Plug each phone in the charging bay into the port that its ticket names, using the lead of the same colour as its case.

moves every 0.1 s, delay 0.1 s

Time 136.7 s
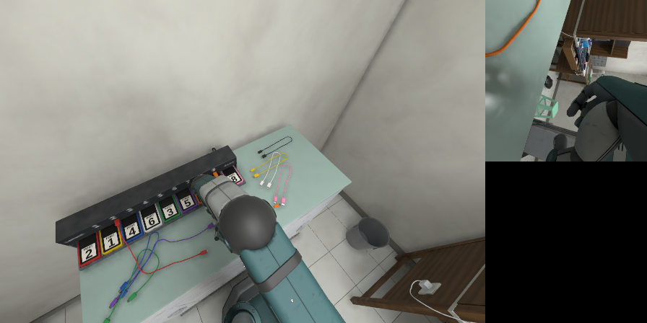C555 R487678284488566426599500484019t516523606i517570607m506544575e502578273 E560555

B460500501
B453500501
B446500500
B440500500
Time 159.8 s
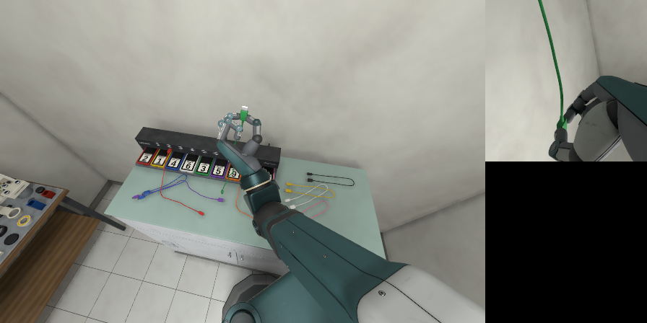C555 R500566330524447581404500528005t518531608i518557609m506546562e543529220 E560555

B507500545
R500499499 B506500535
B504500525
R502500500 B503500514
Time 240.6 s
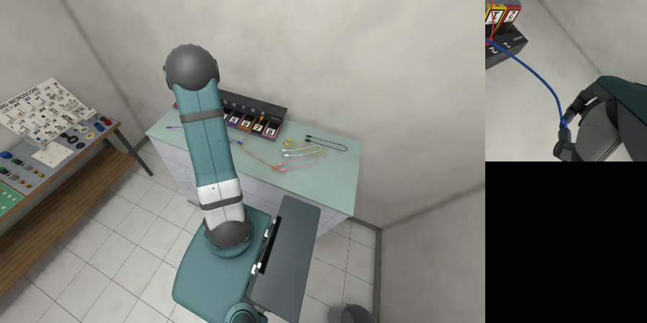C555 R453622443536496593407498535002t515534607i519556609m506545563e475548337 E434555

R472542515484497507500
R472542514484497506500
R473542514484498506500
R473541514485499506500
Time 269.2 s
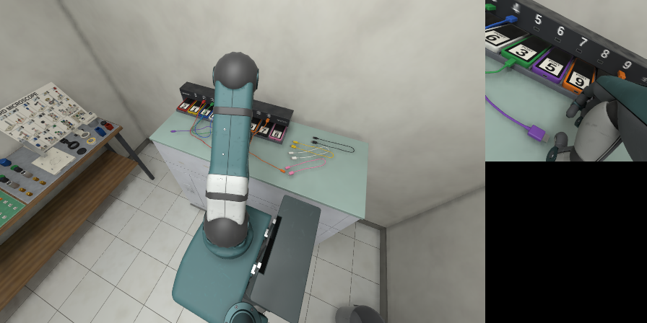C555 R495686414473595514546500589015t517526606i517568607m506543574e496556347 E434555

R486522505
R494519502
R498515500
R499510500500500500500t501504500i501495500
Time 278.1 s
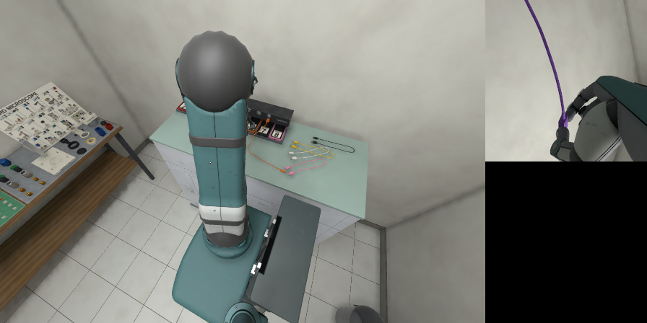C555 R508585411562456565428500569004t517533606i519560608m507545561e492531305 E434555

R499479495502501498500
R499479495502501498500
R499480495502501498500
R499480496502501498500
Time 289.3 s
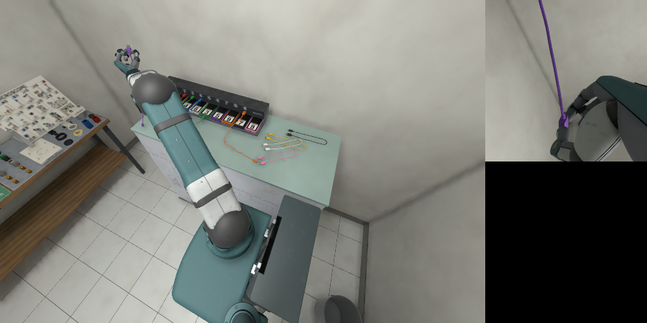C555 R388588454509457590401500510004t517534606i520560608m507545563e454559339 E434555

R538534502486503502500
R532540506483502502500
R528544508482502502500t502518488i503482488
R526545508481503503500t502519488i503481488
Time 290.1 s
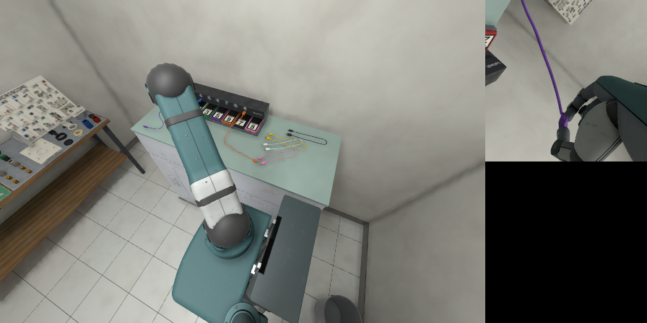C555 R413624458518504598402500518004t517534606i519560609m507545563e462559343 E434555

R525543507482506504500t503520487i504480487
R526544508482507504500
R526542511482507505500t502518489i503482489
R526541516483508505500t502520487i504480487
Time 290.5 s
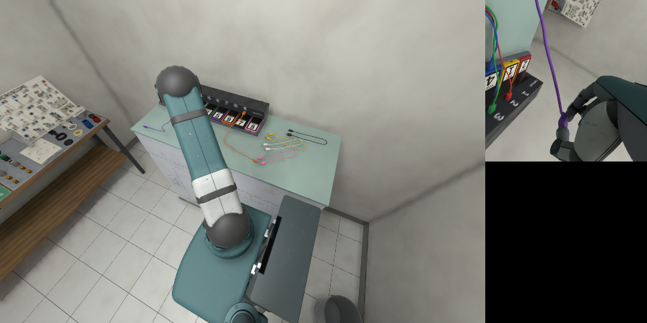C555 R424644461526531592404500527004t518534606i518560609m507545563e464563348 E434555

R525538521484509505500
R526536525485509505500
R525535526486510506500
R524534526487510506500
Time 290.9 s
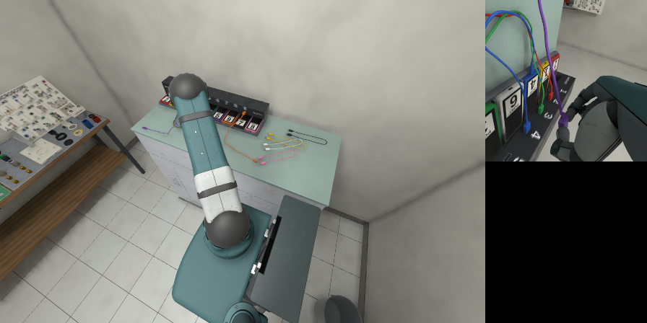C555 R436661470534553578408501539004t518534606i518560609m507545563e467574356 E434555

R519527523490508504500
R514520520494505502500
R511515518498503501500
R508513516500502500500t502516490i503483490
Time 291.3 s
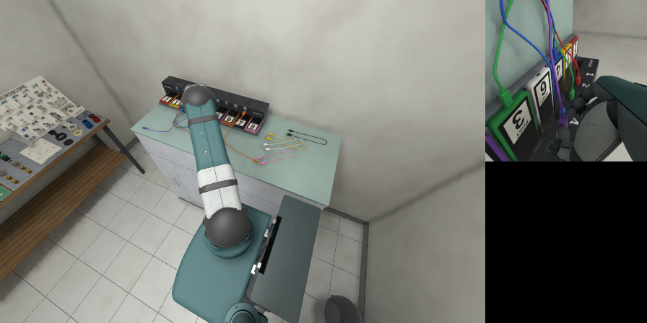C555 R444672479538564567413501548004t518534606i518560609m507545563e469586362 E434555

R506509513t501512493i502487493m500500499
R504506509500501500500t501509495i501490495
R502503504
hold
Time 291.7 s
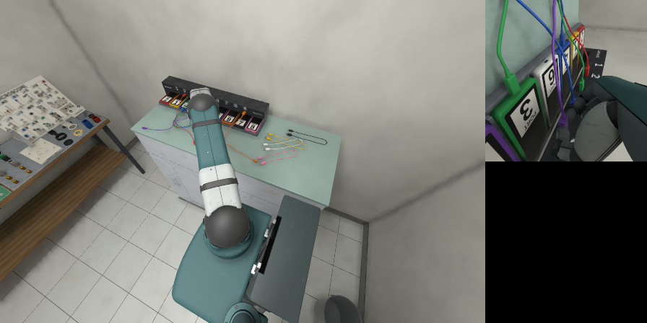C555 R446676484539564566413501550004t518533606i518560609m507545562e470592364 E434555

R500500500501500500500m500500501
hold
hold
hold
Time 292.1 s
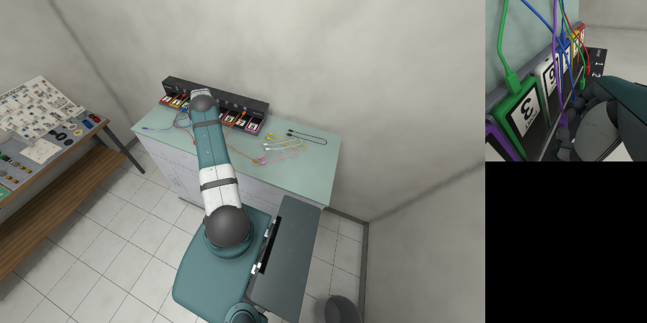C555 R446676484539564566413501550004t517533606i518560609m507545563e470592364 E434555

hold
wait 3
R502499503498501501500
R503499506496502502500
R503500507497502502500
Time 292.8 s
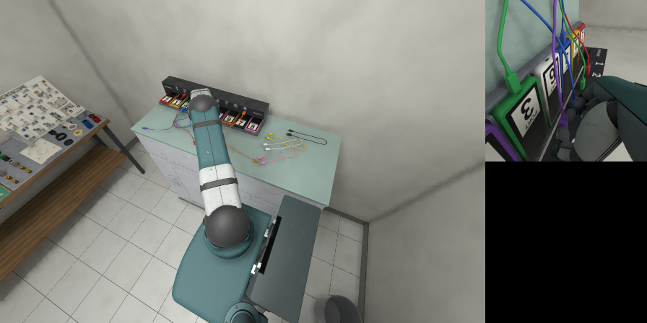C555 R447676485539565565414501551005t517533606i518560609m507545563e471593365 E434555

R502500505
R501499504500500500500
R501500503
R502500504500500500500
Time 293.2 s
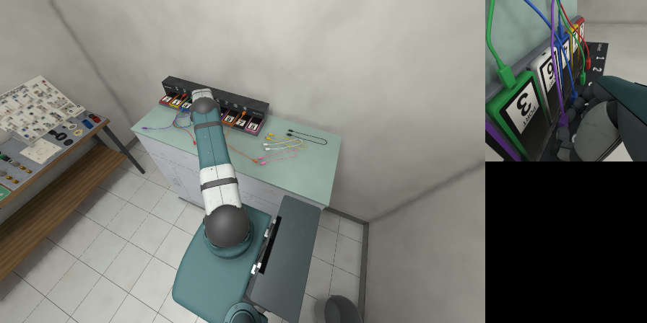C555 R448676487540567563415501552005t518533606i518560609m507545563e471596366 E434555

R502500504
Rt500510494i502490494
Rt501512493i503488493
Rt501514492i503486492
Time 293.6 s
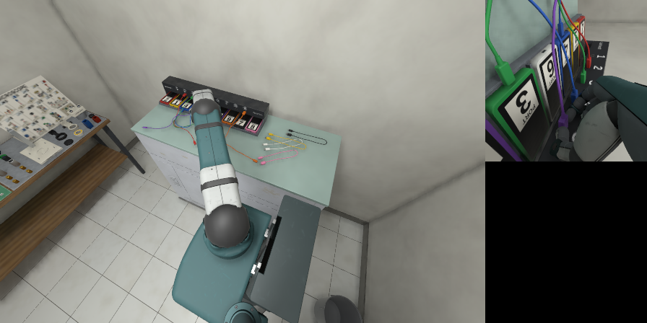C555 R448676488540567563415502553005t518533606i518560608m507545563e471597366 E434555

Rt501516490i503484490
R499501501500500500500t501518489i501483489
Rt502520488i502481488
hold
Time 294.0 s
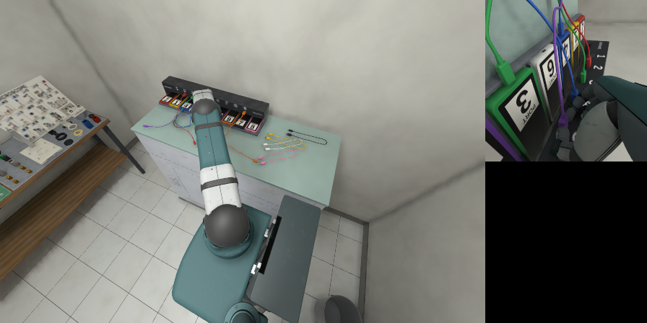C555 R448676488540567563415502553005t518533606i518560608m507545563e471597366 E434555

Rt502520487
Ri504481487
R501499502
R502500501
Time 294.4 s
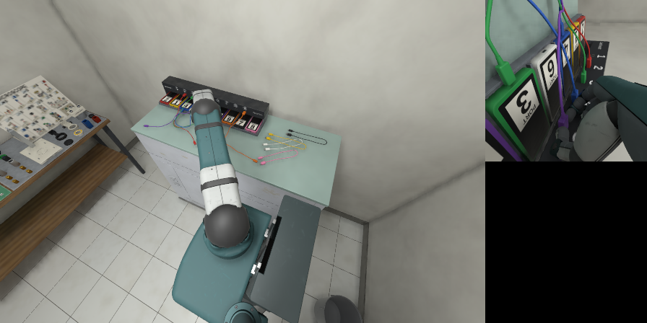C555 R448676488540567563415502553004t518533606i518560608m507545563e471597366 E434555

R504500501
R505500500500501500500t501519488i503481488
R505500501
R506500502
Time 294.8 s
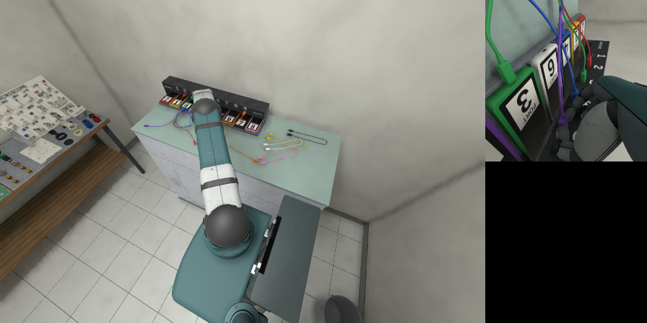C555 R449676487540567562415502553004t518534606i519560608m507545563e472596366 E434555

R506500504
R507501505500501500500
R508501506
R508502507
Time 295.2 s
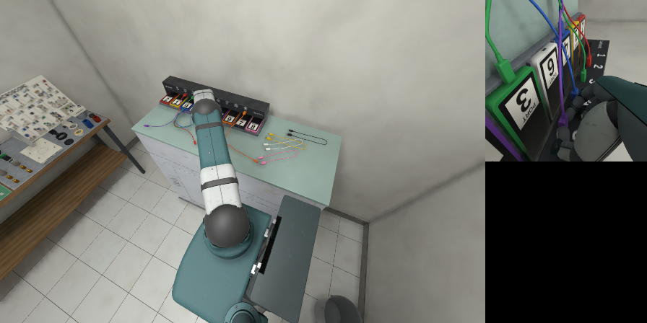C555 R450676489540567562415502553004t518534606i519560608m507545563e472597367 E434555

R507502507t502517490i503481488
R507502507
hold
hold
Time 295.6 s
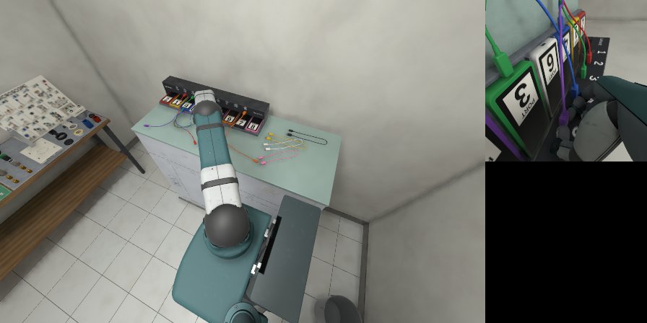C555 R450676490541567562416502553004t519534605i519561608m507545563e473599367 E434555

R505501504
R505501503t502518490i504480487
R504501500
R503501497t501512494i502487493
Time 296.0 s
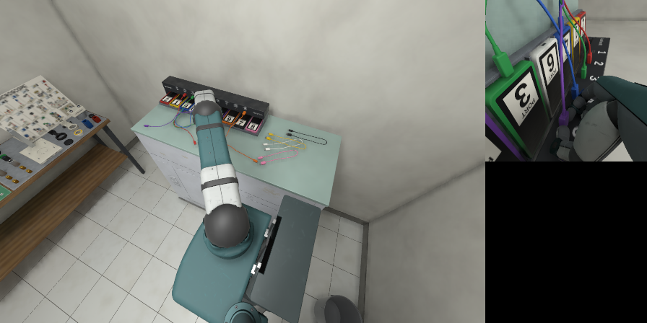C555 R450676489541567562415502553004t518534605i518561608m507545563e472598366 E434555

R503501497t500502499i500497499
Rt501498500i501501500
Rt500495501i500503499
Rt500492501i500505499m500499502
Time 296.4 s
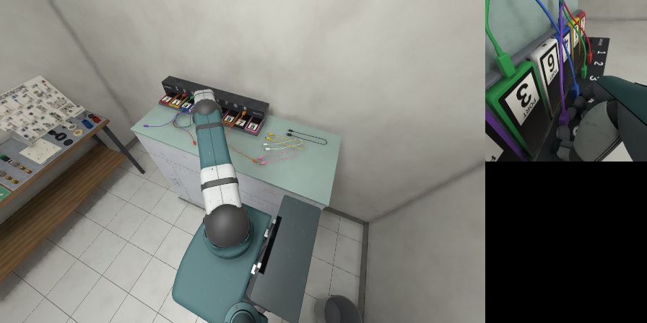C555 R450676488541567562415501553007t519533605i518564609m507545563e472597366 E434555

R501501500t499495501m500499505
R499500500500500500500i499503499m500500506
R499500499m500500506
R499501498i499500500m499500505
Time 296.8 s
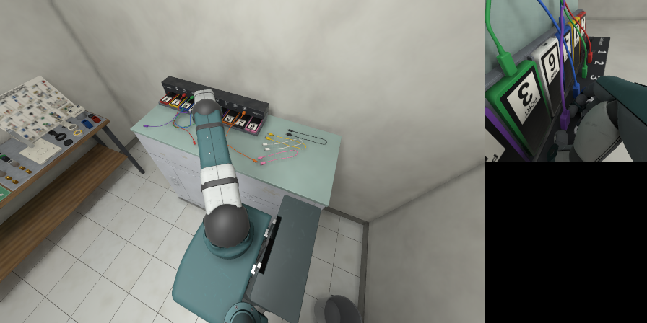C555 R450676488540567562415501553014t518528606i517568607m507545569e472597366 E434555

R498501494m499499505
R497501493i500499500
R498500495500500500500i500499500
hold
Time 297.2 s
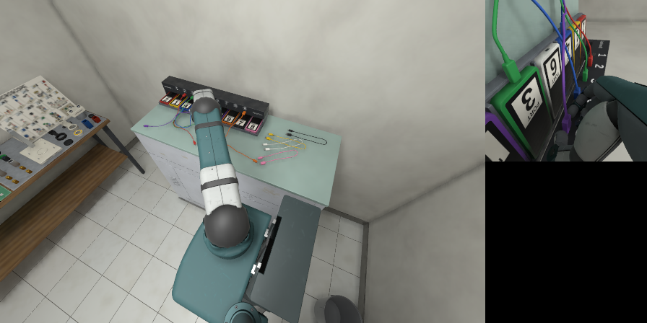C555 R449677486540567562415501553013t518528606i517568608m506544574e472595366 E434555

hold
Rt500505500i501495500
hold
Ri500495500
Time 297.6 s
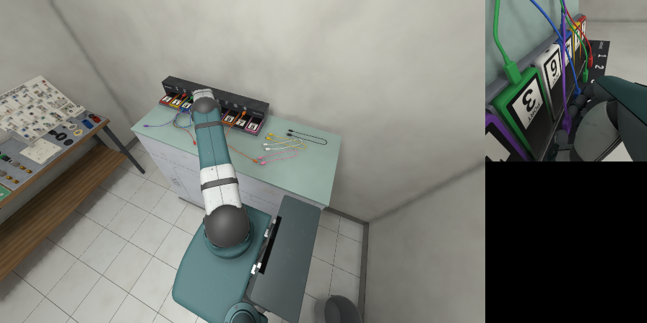C555 R449677486540567562415501553008t518531607i518564608m506543574e471595365 E434555

Ri499501500
hold
Rt500501500
Rt500502500
Rt500503500
hold
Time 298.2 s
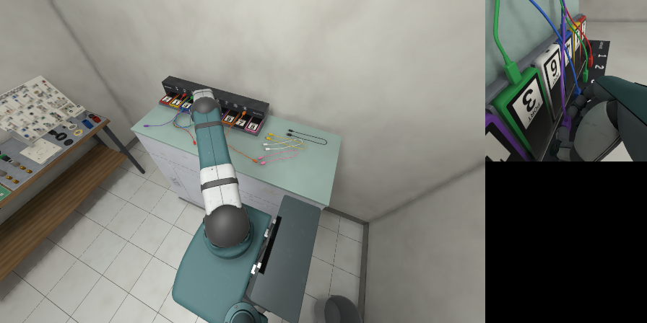C555 R449677486540567562415501553006t518534607i517565608m506544574e471595366 E434555

hold
hold
Rt500499500
Rt500502497i501493497m500500499
Rt502511493i503486493m501500497
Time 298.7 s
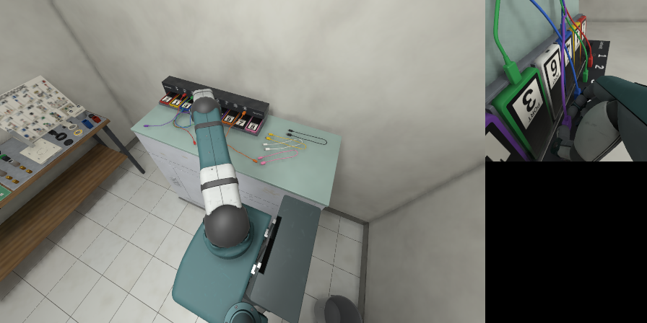C555 R449677486540567562415501553004t518535607i517565608m506544574e471595366 E434555

Rt502518489i504481489
Rm500500497
Rt502517490i503481489m500500497
R501500501m500500497
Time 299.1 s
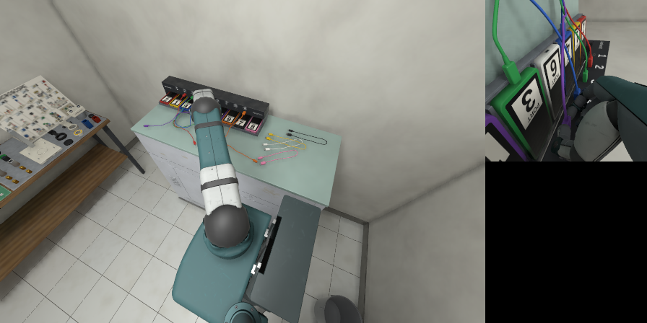C555 R449677486540567562415501553002t518537605i518564608m506544570e471595365 E434555

R502500502i503481488m500500497
R502501503m500500497
R503501504
R503500505m500500497
